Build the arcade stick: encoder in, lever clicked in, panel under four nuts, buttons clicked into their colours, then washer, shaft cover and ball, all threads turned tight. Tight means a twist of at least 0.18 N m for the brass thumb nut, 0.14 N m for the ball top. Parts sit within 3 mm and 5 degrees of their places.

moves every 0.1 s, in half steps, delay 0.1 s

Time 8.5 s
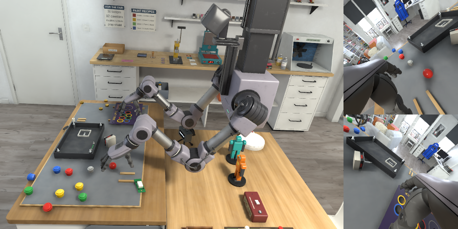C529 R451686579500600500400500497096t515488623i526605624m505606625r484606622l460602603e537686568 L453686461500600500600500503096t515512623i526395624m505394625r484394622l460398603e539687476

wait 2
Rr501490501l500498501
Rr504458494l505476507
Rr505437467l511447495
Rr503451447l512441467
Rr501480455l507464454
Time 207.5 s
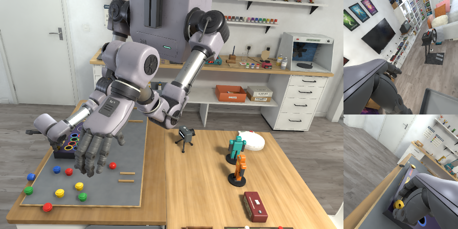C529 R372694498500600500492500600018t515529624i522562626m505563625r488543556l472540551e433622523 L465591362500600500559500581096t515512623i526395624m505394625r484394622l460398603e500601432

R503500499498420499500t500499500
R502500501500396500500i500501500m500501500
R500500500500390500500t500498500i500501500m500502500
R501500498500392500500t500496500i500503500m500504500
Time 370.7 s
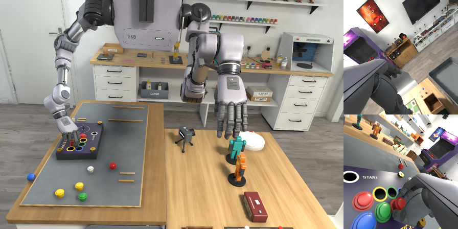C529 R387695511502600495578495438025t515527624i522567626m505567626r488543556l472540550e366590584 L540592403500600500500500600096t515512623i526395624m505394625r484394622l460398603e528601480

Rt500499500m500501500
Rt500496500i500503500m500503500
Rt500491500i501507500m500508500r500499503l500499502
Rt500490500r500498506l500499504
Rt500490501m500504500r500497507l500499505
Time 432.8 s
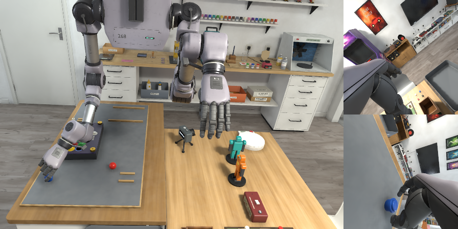C529 R376699457443582497500496400028t515516624i523576625m505543574r489540566l473537559e409625555 L528592402500600500501500600096t515512623i526395624m505394625r484394622l460398603e517601479

R500472500
R500484500
hold
hold
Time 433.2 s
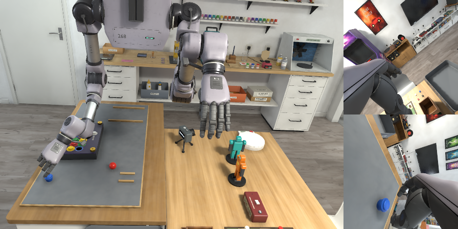C529 R376694458443582497500496400028t515516624i523576625m505543574r489540566l473537559e411625557 L528592402500600500501500600096t515512623i526395624m505394625r484394622l460398603e517601479

hold
Rt500499501i500502501m500500501
Rt500493502i501509502m500501512
Rt500484501i502518501m500512533
Rt500477499i502521499m500542546
Rt500479497i502519497m500555535
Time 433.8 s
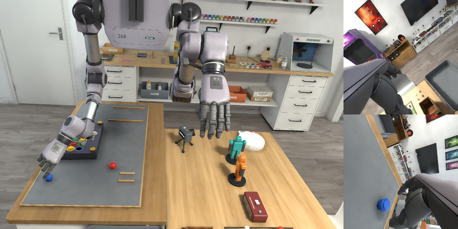C529 R376694458443582497500496400042t515508626i524587627m505545590r489540566l473537559e411625557 L528592402500600500501500600096t515512623i526395624m505394625r484394622l460398603e517601479

Rm500548515
Rm500525502
hold
hold
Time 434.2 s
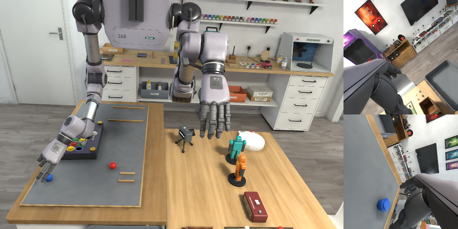C529 R376694458443582497500496400096t515488623i526605624m505604626r489540566l473537559e411625557 L528592402500600500501500600096t515512623i526395624m505394625r484394622l460398603e517601479

R498500499502496494500t500508502i500497501m500496500
R496500501503494486500t500511502i499493501m500492500
R494500500503490478500t500513501i499491501m500490500
R493500502505486472500t500511500i499491500m500490500
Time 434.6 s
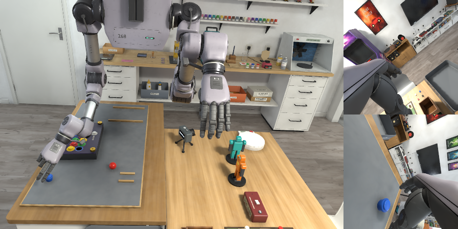C529 R376694458449586496503497400088t515497625i525599626m505600626r489540566l473537559e408625558 L528592402500600500501500600096t515512623i526395624m505394625r484394622l460398603e517601479

R492500499506484468500t500509500i499491500m500490500
R492500499507484467500t500509500i499490500m500490500
R492500497507484467500t500510500i499490500m500489500
R494502498507484467500t500510500i499490500m500489500
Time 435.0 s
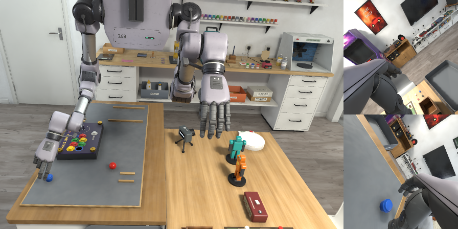C529 R375695458470595496515500401062t515509625i524587626m505586626r489540566l473537559e397624558 L528592402500600500501500600096t515512623i526395624m505394625r484394622l460398603e517601479

R494502498507484467500t500508500i499490500m500495500
R494502500506484468500t500502500i500496500m500495500
R494502500506488475500t500502500i500496500m500496500
R496500501505492480500t501510498i500494499m500493498r500500499l500500499
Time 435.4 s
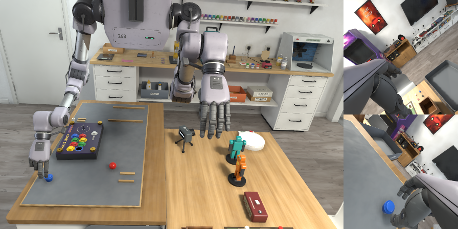C529 R375695457491600498525500403045t515517625i523577626m505578626r489540566l473537559e386621556 L528592402500600500501500600096t515512623i526395624m505394625r484394622l460398603e517601479

R500500500502496488500t500500499i500498500m500498500r500499500l500500501
Rt500499500l500500501
Rr500500501
Rm500501500
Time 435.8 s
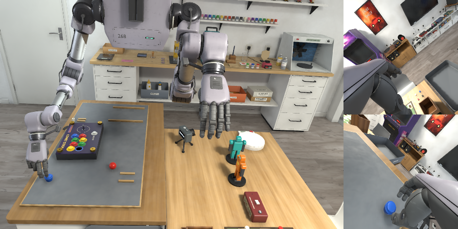C529 R375695457500600500529500404039t515520624i523574626m505574625r489540566l473537560e381620555 L528592402500600500501500600096t515512623i526395624m505394625r484394622l460398603e517601479

hold
hold
R506520500
R512540502
R511544504
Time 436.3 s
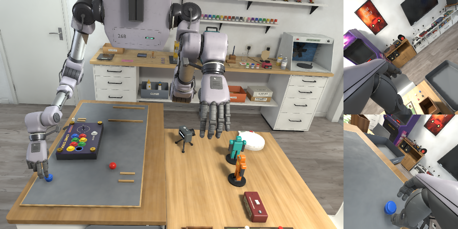C529 R375697457500600500529500404041t515519624i523575626m505575625r489540566l473537560e382620554 L528592402500600500501500600096t515512623i526395624m505394625r484394622l460398603e517601479

R503538503
R500522500
R501508498
hold
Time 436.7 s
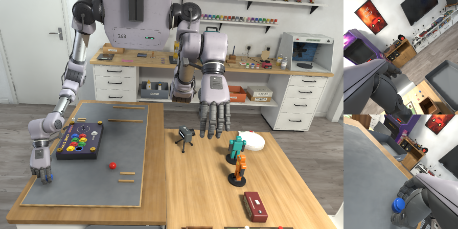C529 R376705458500600500529500404041t515519624i523575626m505575625r489540566l473537560e385622551 L528592402500600500501500600096t515512623i526395624m505394625r484394622l460398603e517601479

hold
Rt500502500i500497500m500498500
Rt500505500i499494500m500495500
Rt500505500i499494500m500495500
Rt500505500i499493500m500495500
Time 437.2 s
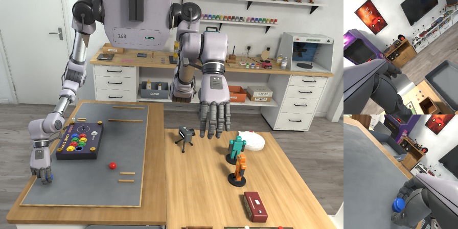C529 R376705458500600500529500404032t515523624i522569626m505571625r489540566l473537560e385622551 L528592402500600500501500600096t515512623i526395624m505394625r484394622l460398603e517601479

Rt500504500i499493500m500495500
Rt500504500i499493500m500495500
Rt500499500i500499499m500495500
Rm500495500
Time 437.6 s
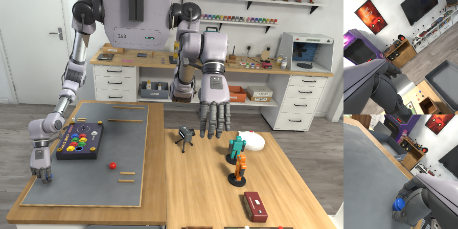C529 R376705458500600500529500404025t515525625i522565626m505566626r489540566l473537560e385622551 L528592402500600500501500600096t515512623i526395624m505394625r484394622l460398603e517601479

Rt500504499i500495499m500499499
R500496500t500511498i499493499m500499499r500500498l500500498
R500478500r500500497
R504458508500498500500t501511498i499494499m500497499r500500497l500500497
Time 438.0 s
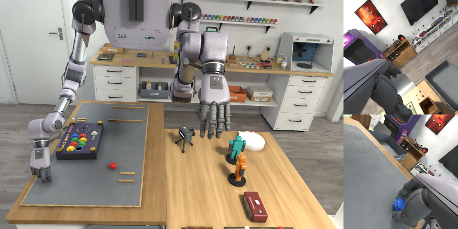C529 R376703458500600500529500404024t514525624i522563626m505565625r489540565l473537558e385622552 L528591402500600500501500600096t515512623i526395624m505394625r484394622l460398603e517601479

R515448537500486500500t502511498i499493498m500496498r500500497
R530446567499474497500r500500497l500500498
R538448587499468497500t502512497i499492497m500495498r500500497l500500498
R543454591499466497500t502514497i499492498r500500497l500500498
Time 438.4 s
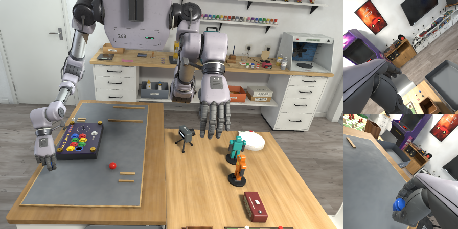C529 R382691470500600499543499410023t515526625i522563626m505564625r489540561l473537556e379616567 L528592402500600500501500600096t515512623i526395624m505394625r484394622l460398603e517601479

R546464594499462497500i499491498r500501497l500500498
R545476598499462497500r500501497l500501498
R543496597499462497500m500495498l500501498
R543514593499464497500i499491497r500501498l500501498
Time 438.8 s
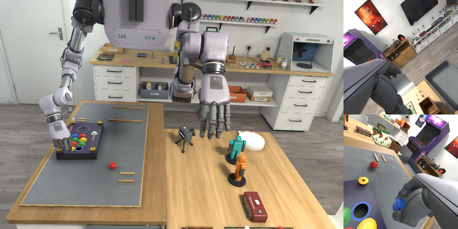C529 R390686488501600498564498423022t515526625i522563626m505564625r488541557l473538553e374609579 L528592402500600500501500600096t515512623i526395624m505394625r484394622l460398603e517601479

R535520573499472497500
R525520551499480497500
R513512525499488497500r500501500l500501499
R503506509
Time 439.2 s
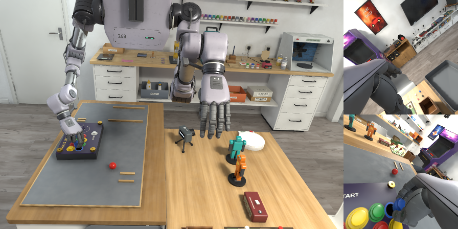C529 R397690502503600497577496437022t515526625i522563626m505564625r488542556l473539552e376604587 L528592402500600500501500600096t515512623i526395624m505394625r484394622l460398603e517601479

R499502502
hold
hold
R500510500502500501500
R502520501501500503500
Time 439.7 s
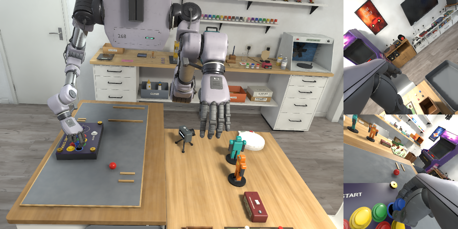C529 R397690503503600497578496438022t515526625i522563626m505564625r488543556l472540551e376604587 L528592402500600500501500600096t515512623i526395624m505394625r484394622l460398603e517601479

R502520501
R502518501
R498510499
R500504500
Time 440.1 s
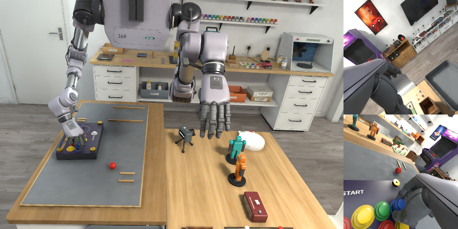C529 R397694503502600498578497437022t515526625i522563626m505564625r488543556l472540551e379606587 L528592402500600500501500600096t515512623i526395624m505394625r484394622l460398603e517601479

hold
hold
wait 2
Rt502511498i499493498m500497500l500501500
Rt501504500i500498500m500499500l500501500
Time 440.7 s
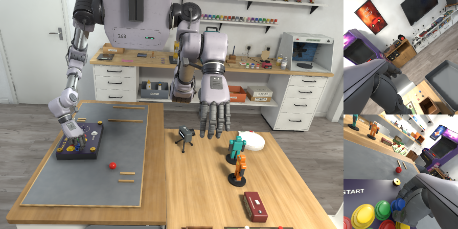C529 R397695503502600498578497437022t515526625i522563626m505564625r488543556l472540551e379606587 L528592402500600500501500600096t515512623i526395624m505394625r484394622l460398603e517601479

Rt500499500i500501500m500500499l500499500
Rm500501500l500499500
Rm500501500
Rt500499500i500501500m500501500
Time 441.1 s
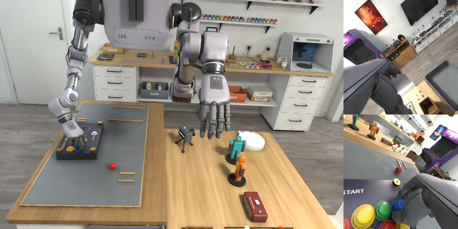C529 R397695503502600498578497437026t515524625i522564626m505565625r488543556l472539551e379606587 L528592402500600500501500600096t515512623i526395624m505394625r484394622l460398603e517601479

Rt500497500i500503500m500503500
Rt500494500i501509500m500507500r500499503l500499502
Rt500492499i501510499m500508500r500498506l500499504
Rr500498507l500499506
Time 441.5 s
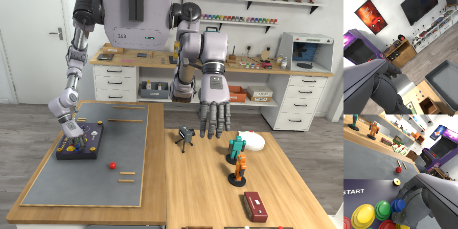C529 R397695503502600498578497437032t515521625i522568626m505569625r488542557l473539551e379606587 L528592402500600500501500600096t515512623i526395624m505394625r484394622l460398603e517601479

Rt500499500i500503500r500499505l500499505
Rr500499504l500499504
hold
R500492500t501501500i500499500
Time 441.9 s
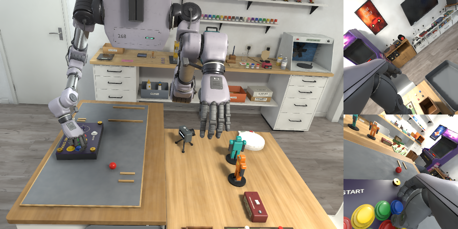C529 R397695503502600498578497437042t515518624i523576626m505575625r489540565l473537559e379606587 L528592402500600500501500600096t515512623i526395624m505394625r484394622l460398603e517601479

R500486500
R500484500t500501500
R500484500
hold
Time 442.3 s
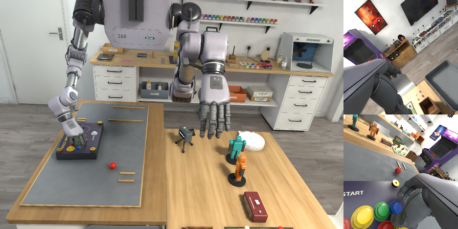C529 R397692503502600498578497437041t515518624i523575626m505575625r489540566l473537559e378605587 L528592402500600500501500600096t515512623i526395624m505394625r484394622l460398603e517601479

hold
R500500500
hold
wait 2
R512498489501500503500
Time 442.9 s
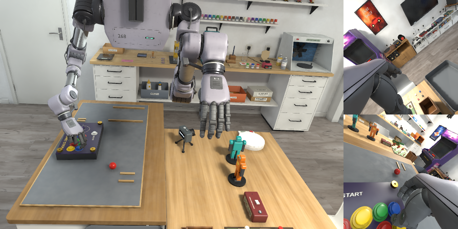C529 R397691503502600498578497437041t515519624i523575626m505575625r489540566l473537559e377605588 L528592402500600500501500600096t515512623i526395624m505394625r484394622l460398603e517601479

R522500478503500503500
R527506475
R520512479503500503500
R512520489
